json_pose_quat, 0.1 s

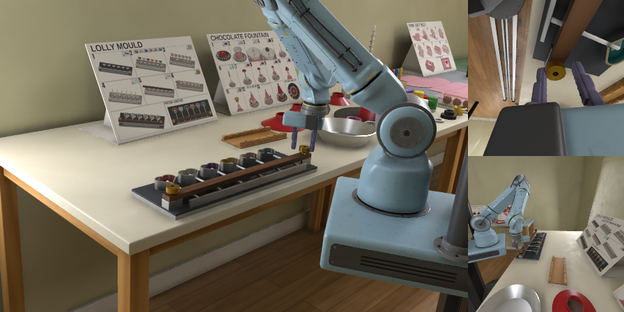R 270 -237 847, -1 0 -100, 100 0 -1, 37. Base. Camera 145 1149 1303, 22 -91 -34, -96 -26 7
{"arm": {"position": [0.270, -0.237, 0.847], "rotation": [0.001, -0.706, -0.709, 0.003], "gripper": 0.037}, "base": [0.000, 0.000, 0.000]}

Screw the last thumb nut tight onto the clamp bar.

{"arm": {"position": [0.269, -0.239, 0.847], "rotation": [-0.001, -0.677, -0.736, -0.001]}}
